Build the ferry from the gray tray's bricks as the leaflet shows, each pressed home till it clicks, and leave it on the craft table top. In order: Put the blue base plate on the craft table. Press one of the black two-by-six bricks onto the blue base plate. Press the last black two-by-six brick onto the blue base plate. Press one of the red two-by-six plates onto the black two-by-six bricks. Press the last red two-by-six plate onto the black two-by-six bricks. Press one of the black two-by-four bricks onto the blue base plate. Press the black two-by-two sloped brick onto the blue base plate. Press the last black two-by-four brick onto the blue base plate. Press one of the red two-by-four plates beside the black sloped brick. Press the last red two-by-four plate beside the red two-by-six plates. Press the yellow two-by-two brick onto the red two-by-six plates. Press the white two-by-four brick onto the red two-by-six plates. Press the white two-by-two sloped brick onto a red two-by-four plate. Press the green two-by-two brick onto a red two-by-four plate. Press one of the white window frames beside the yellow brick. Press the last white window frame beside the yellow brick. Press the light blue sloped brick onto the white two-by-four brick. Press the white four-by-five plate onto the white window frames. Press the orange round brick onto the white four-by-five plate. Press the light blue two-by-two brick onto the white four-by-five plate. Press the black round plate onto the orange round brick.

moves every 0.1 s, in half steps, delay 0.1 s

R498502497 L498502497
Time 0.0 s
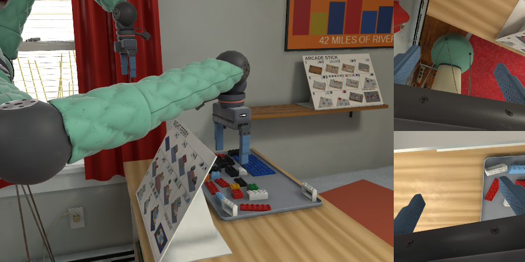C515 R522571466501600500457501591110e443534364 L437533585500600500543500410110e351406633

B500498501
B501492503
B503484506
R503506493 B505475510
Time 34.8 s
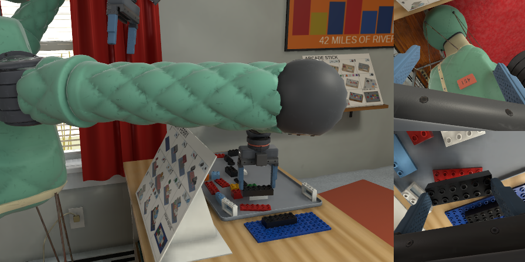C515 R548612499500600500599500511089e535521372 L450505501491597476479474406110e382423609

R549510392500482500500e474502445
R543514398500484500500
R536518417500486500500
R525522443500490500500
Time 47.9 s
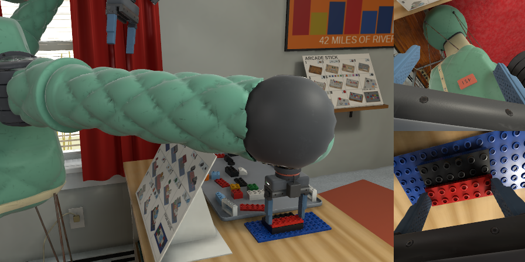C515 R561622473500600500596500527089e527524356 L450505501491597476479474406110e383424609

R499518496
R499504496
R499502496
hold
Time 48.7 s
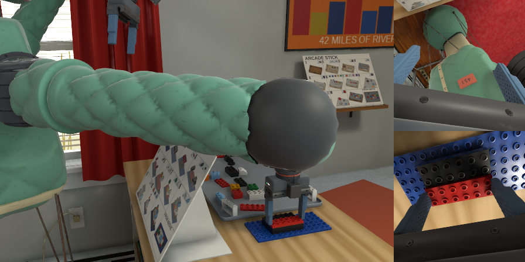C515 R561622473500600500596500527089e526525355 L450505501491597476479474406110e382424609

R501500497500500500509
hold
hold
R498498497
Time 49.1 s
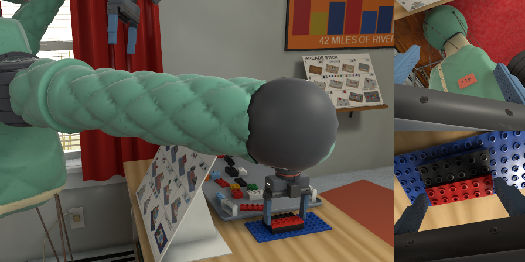C515 R561622473500600500596500527098e526525355 L450505501491597476479474406110e382424609

R501486497
R496478505500502500500e521488536 Le503524527
R487478520500508500500e530488550
R473484546500516500503e542490571
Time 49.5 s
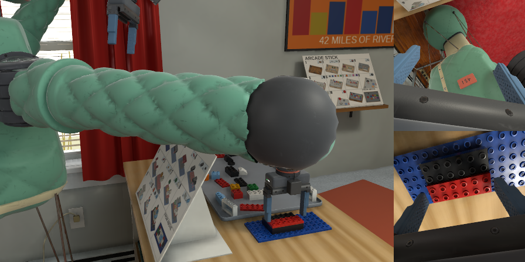C515 R560618474500600500596500526098e527523356 L450505501491597476479474406110e382423609

R461492576500526500500e553494592
R450500595500532500500e561498615
R447508602500536500500e560504625
R454514587503532501500e551508617
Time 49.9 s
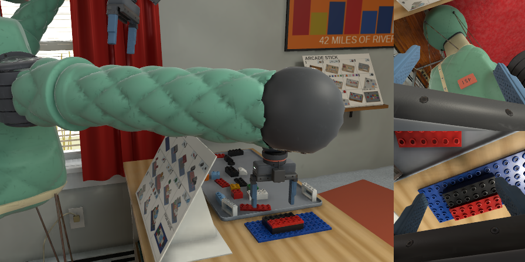C515 R553616489500600500600500510101e533522367 L450505501491597476479474406110e382423609

R467522562503522501500e539512596
R479520538502514499500
R490514514
hold
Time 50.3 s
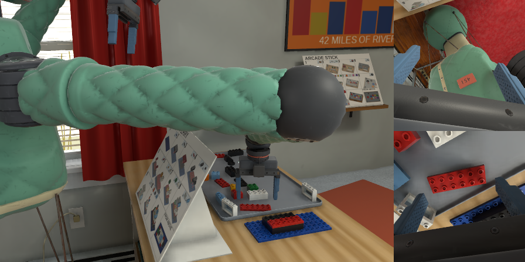C515 R545620504500600500600500491101e539523381 L450505501491597476479474406110e382423609

hold
hold
R499502498
hold
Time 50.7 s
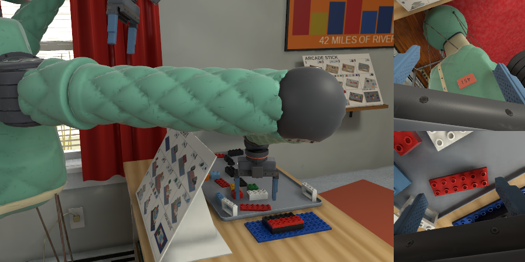C515 R545620504501600500600499491101e539523381 L450505501491597476479474406110e382423609

R499502498
R501502497
R501502497
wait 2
R501516497
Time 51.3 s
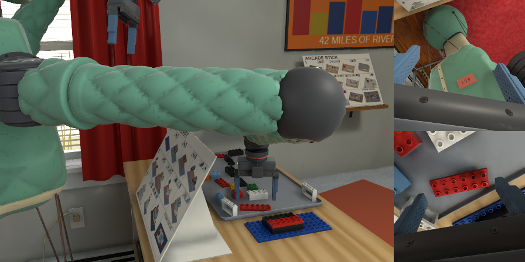C515 R545621504501600500600500491101e539523381 L450505501491597476479474406110e382423609

R501530497
R499532496
R499524496
R498516497
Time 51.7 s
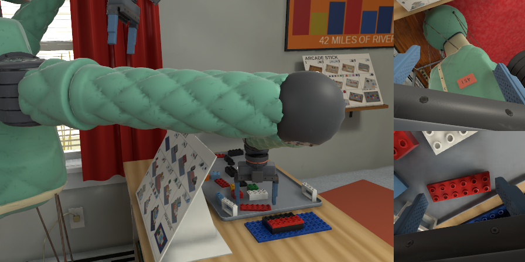C515 R545626504500600500600500491101e540526382 L450505501491597476479474406110e382423609

R499508498
hold
hold
R499502496500500500460
R499502496500500500460
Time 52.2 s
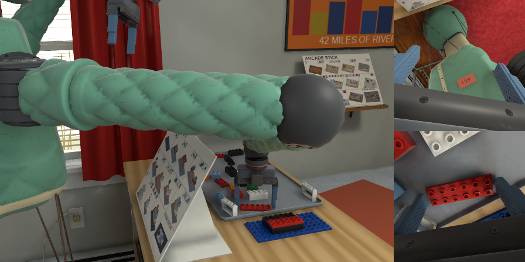C515 R545627504500600500600500491101e540526383 L450505501491597476479474406110e382423609

R499502496500500500460
R501502497500500500460
R501502497500500500490
R499502498500500500490
R499500498500500500490
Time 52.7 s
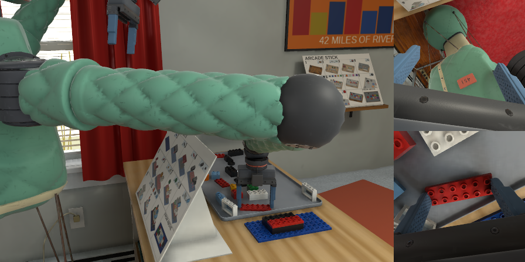C515 R545627504500600500600500491089e540526383 L450505501491597476479474406110e382423609

R499492496
R499482496
R499470496
R501462494e512486526
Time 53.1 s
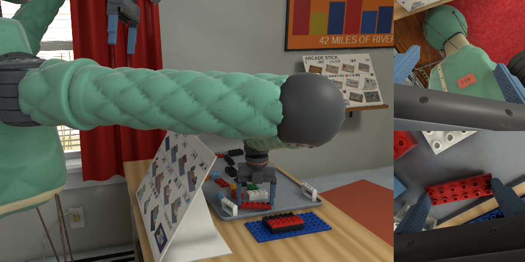C515 R545624504500600500600500491089e540526382 L450505501491597476479474406110e382423609

R506466484501494502500e505486516
R515474469501488502500e501490504
R530482444500478500500e494496487
R540488426500470500500e487496470
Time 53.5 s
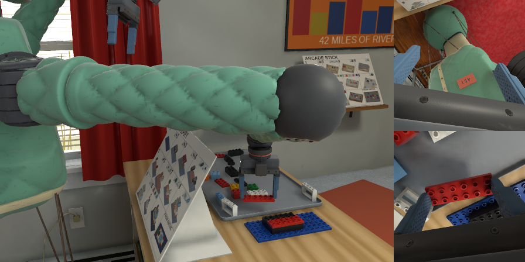C515 R548617498500600500600500501089e536522374 L450505501491597476479474406110e382424609

R545494418500466500500e485496467
R541502420500468500500
R533512438499474498500
R523516459499482498500
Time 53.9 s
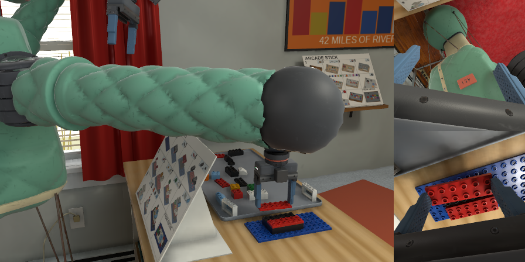C515 R557617483500600501597500523089e530522361 L450505501491597476479474406110e382423609

R510512479
hold
R501502497500500500500
hold
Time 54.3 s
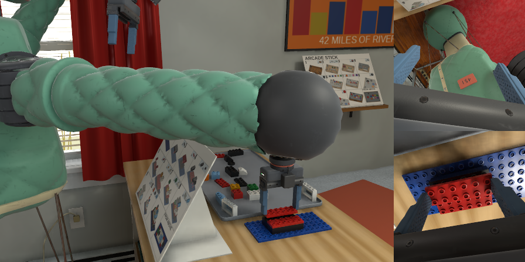C515 R559618480500600500596500527089e529523360 L450505501491597476479474406110e382423609

hold
R501506497
R500512500
R500512500
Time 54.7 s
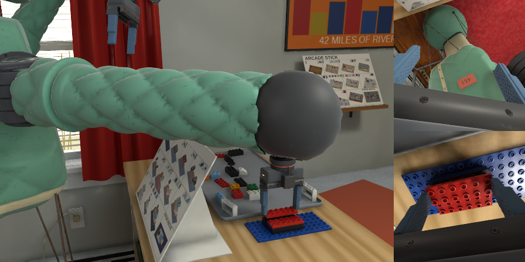C515 R559619480500600500596500527089e529523360 L450505501491597476479474406110e382423609

R501510497
R501508497
hold
R499506496
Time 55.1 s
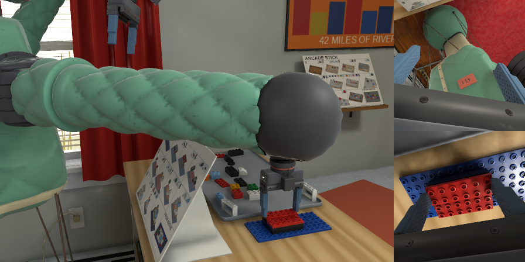C515 R559620481500600500596500527089e530524361 L450505501491597476479474406110e382423609

R499508496
R499512496
R499520498
R499528498501500502500
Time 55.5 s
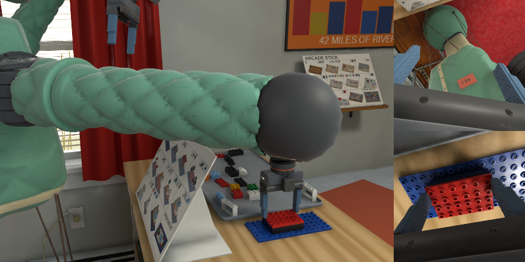C515 R559621481501600500596499527089e530524361 L450505501491597476479474406110e382423609

R501536497
R499538496
R499530496
R499516496
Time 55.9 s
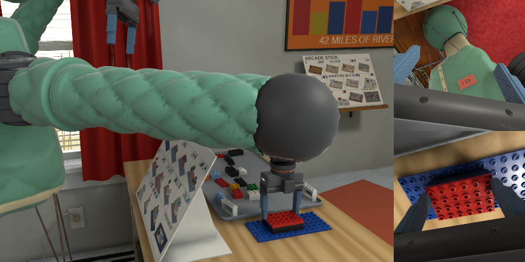C515 R559622481500600500596500527089e530524362 L450505501491597476479474406110e383423609

R499504496e519496533
R498500497
R498500497
hold
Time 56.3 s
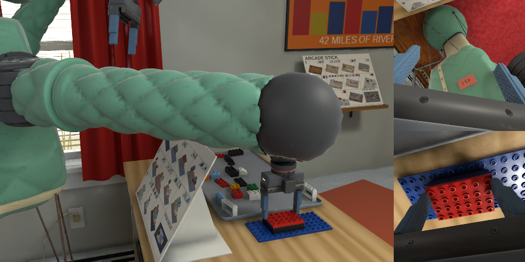C515 R559622481500600500596500527089e530524361 L451505501491597476479474406110e382424609

hold
hold
hold
R501500497
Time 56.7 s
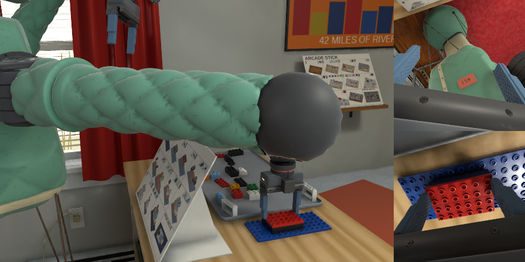C515 R559622480500600500596500527089e530524361 L450505501491597476479474406110e382423609

hold
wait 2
R499502496500500500510
R499502496500500500509
hold
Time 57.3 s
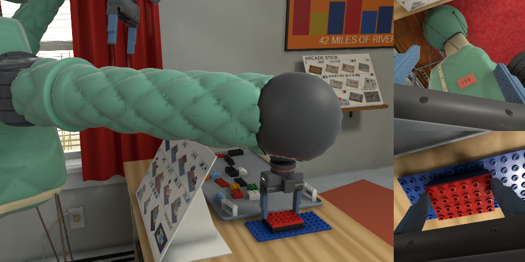C515 R559622480500600500596500527089e530524361 L450505501491597476479474406110e382423609

hold
R501496497
R501484497
R497478507500504500470
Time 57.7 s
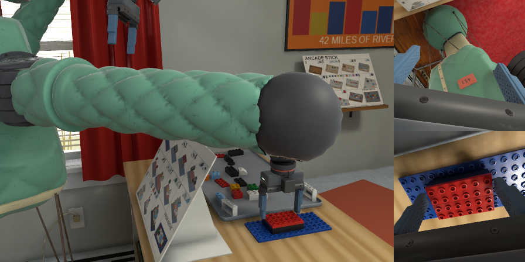C515 R559621480500600500596500527098e530523361 L450505501491597476479474406110e382423609

R492476524500514500500
R486480555500526500500
R478486586499540498500e555490613
R472492607499550498500e560490635
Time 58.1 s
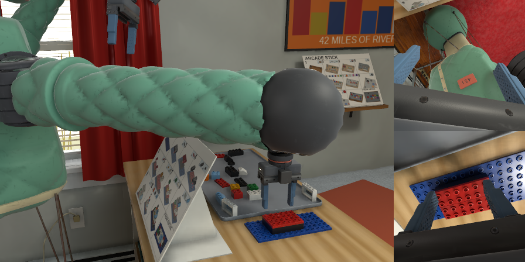C515 R557616489500600500599500513068e534522370 L450505501491597476479474406110e382423609

R469492613500552500500
R466494613501552502500
R467498607502552499500
R469500609502554499500e536508646
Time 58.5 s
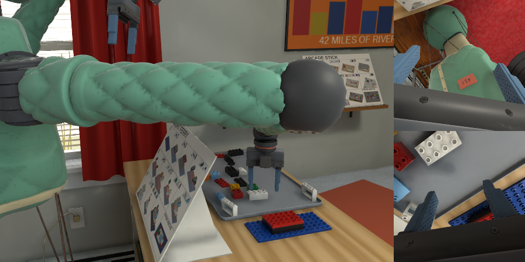C515 R550614514500600500597500475068e543521392 L450505501491597476479474406110e382423609

R467502610502554499500e531508649
R470502611500552500500e523510652
R469504613500552500500e518514651
R470510611502552499500e509520649
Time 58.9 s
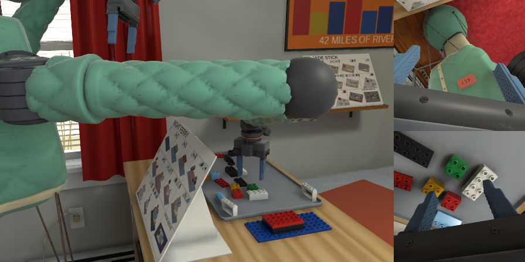C515 R544614538500600499580500440068e547522416 L450505501491597476479474406110e382423609

R469508613502554499500e504518648
R469514606502552499500e495526646
R470514608502552499500e489528648
R473516594502546499500 Le500528533
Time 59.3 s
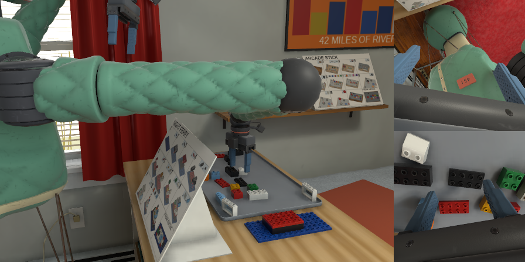C515 R537617562500600500551500414068e547524441 L450505501491597476479474406110e382423608

R478522569500534500500
R489518538502518499500
R496514512503508501500
R501500497
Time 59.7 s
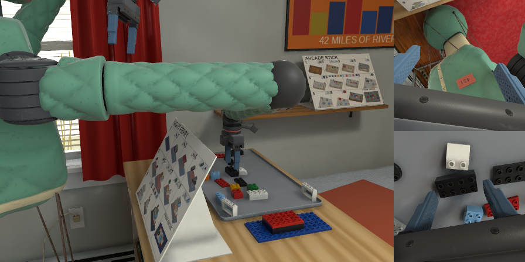C515 R533621576500600500531500405068e546526451 L450505502491597475479474406110e383423608

hold
hold
hold
R499512498
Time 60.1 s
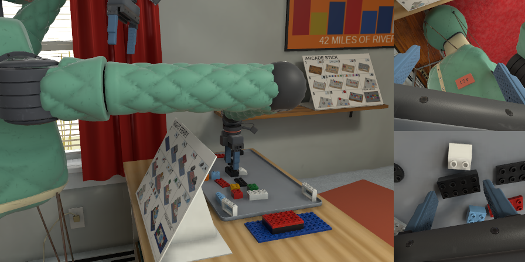C515 R533620575500600501530501405068e546526451 L450505501491597476479474406110e383422607

R499522498
R500520500
R502512499499500498460
R501506497499500498460
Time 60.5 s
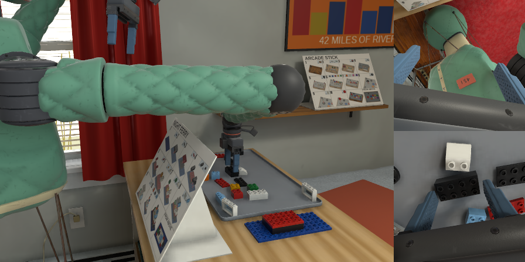C515 R533623575500600500530500405068e546527452 L450505501491597476479474406110e383423608

R499502496500500500460
R499500496500500500490
R499498496502500499490
R499490496502500499490
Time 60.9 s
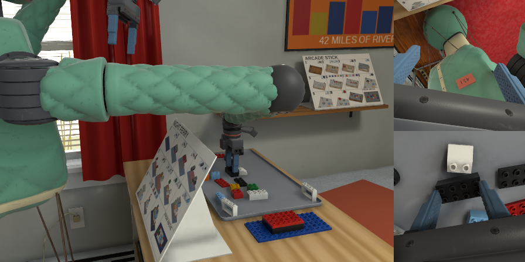C515 R533624576500600500530500405057e546527452 L450505501491597476479474406110e383423608

R499482496
R499470498
R501464494
R508464480
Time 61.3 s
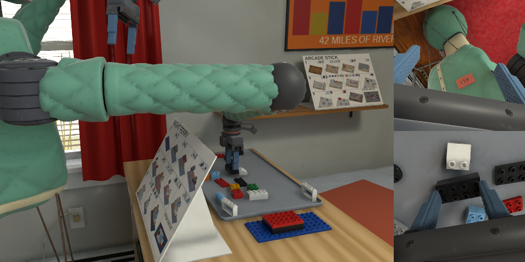C515 R533619575500600501530500405057e546525451 L450505501491597476479474406110e383423608

R519470456
R533478423
R544484395
R551488381498502501500
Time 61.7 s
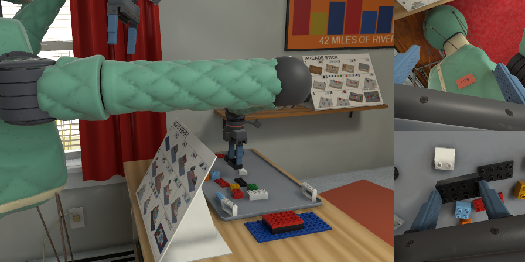C515 R539613564501600500530500405057e548522435 L450505502491597475479474406110e383423608

R550490379e501502432
R549492384e498498435
R551494388500502500500e495500434
R549498389
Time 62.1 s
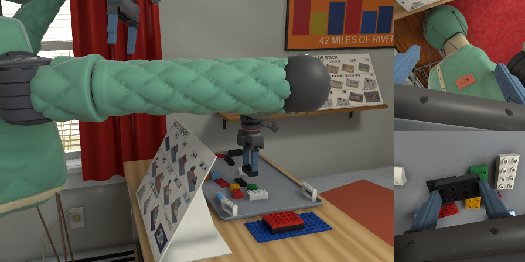C515 R549610539500600501529500404057e546520410 L450505500491597476479475406110e382423608

R550500391
R551504385
R549504384500502500500e483504434
R549504382e482502440
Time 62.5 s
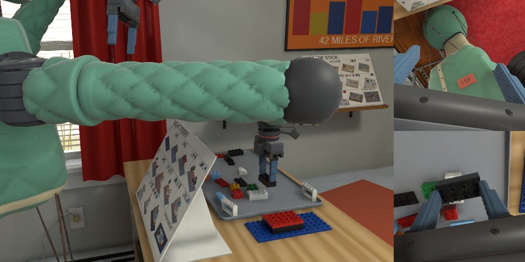C515 R560610516500600500529500404057e541521388 L450505501491597475479474406110e382424609

R550506383e482508447
R550508383e481508453
R548516387500502500500e482508457
R538518413
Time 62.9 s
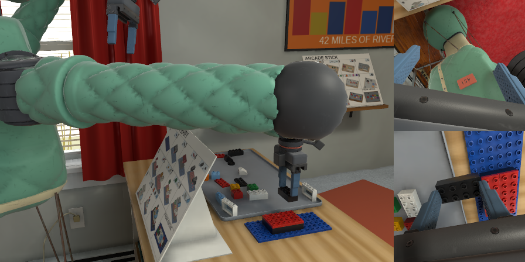C515 R570612491500600501528501404057e534522368 L450505501491597476479474406110e382424609

R525520440
R512518468
hold
hold
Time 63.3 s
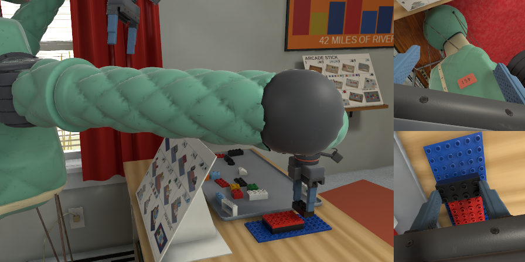C515 R575615481500600500527500404057e531523363 L450505501491597476479474406110e382424609

hold
R501506497
R501512497
R501520497
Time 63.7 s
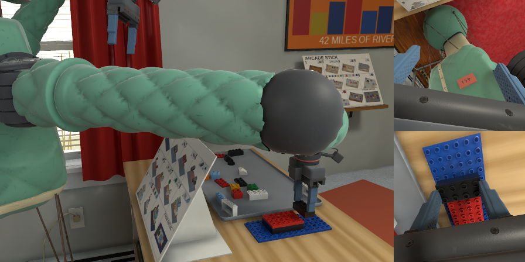C515 R575615481500600500527500404057e531523364 L450505501491597476479474406110e382424609

R501522497
R501524497
R499524498
R498520497
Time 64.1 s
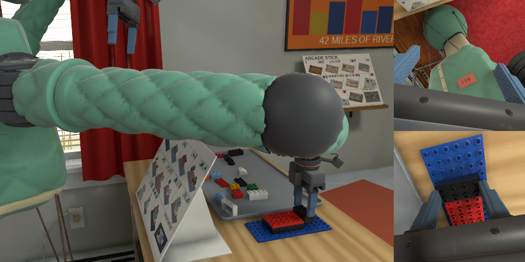C515 R576620481500600500527500404057e532525365 L450505501491597476479474406110e382424609

R498512497
R499510496
R501508497
R501512497
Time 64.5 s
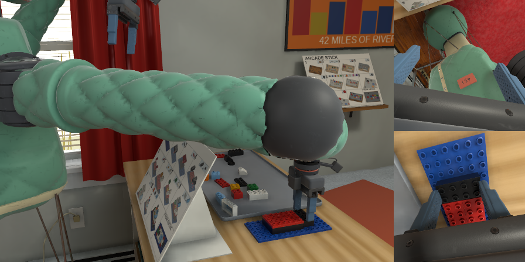C515 R575622481500600500527500404057e532525365 L450505501491597476479474406110e382424609

R499516498
R498522497
R498528497
R499528496500500500500
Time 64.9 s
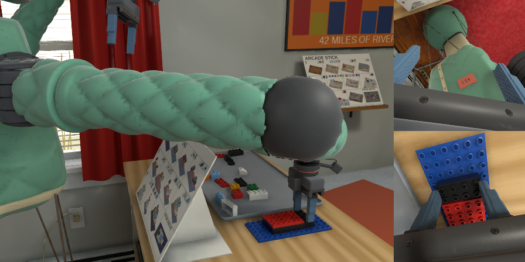C515 R575623481501600500527500404057e532526366 L450505501491597476479474406110e382424609

R498522497
R498512497
R498502497
R498500497
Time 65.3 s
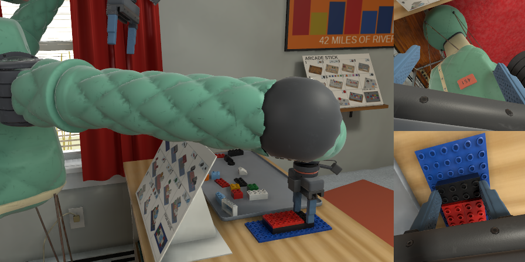C515 R575623481501600500527500404057e532526365 L450505501491597476479474406110e383424609

hold
hold
hold
hold
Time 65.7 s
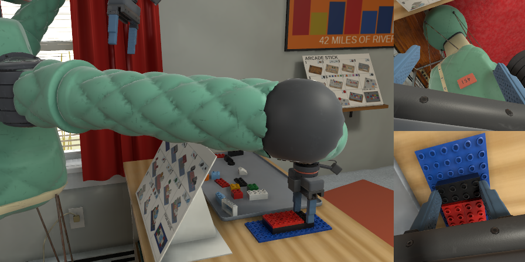C515 R575623481501600500527500404057e532526365 L450505501491597476479474406110e382424609

hold
R501500497500500500510
R501500497500500500509
hold
hold
